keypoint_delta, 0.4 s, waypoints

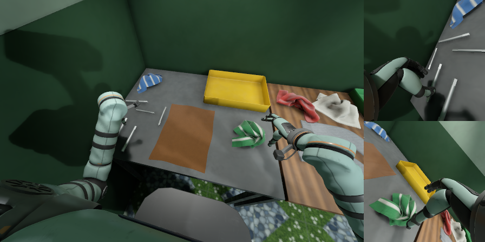R 313 439 260, 0 96 29, 0 -29 96, 81, tips 13 -10 103, 18 89 104, 3 90 105. L -294 489 359, 0 100 -1, 75 -1 -66, 36, tips 13 -15 104, 18 -64 105, 4 -64 105. Base. Head 14 49. Camera 1381, -2 81 58, 100 3 0

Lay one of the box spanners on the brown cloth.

R500500500t500500500i500500500m500500500 L457544511517500525483500478t500500500i500500500m500500500 B500500500 E499500
